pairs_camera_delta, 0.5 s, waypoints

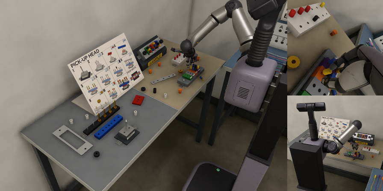R 281 -189 1602, 0 76 65, 61 -52 61, 9, tips 13 24 105, 13 55 105, 5 37 63, -9 34 56. Base. Camera 1833, 0 -76 -65

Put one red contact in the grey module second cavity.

position x=-69 y=-86 z=+111 rotation rx=+0.1 ry=+0.0 rz=+0.0 grip=+1 thumb thumb_x=+0 thumb_y=+1 thumb_z=+0 index index_x=+1 index_y=+0 index_z=+0 middle middle_x=+0 middle_y=+0 middle_z=+0 ring ring_x=+0 ring_y=+0 ring_z=+0 | base forward=+0 left=+0 turn_left=+0.0
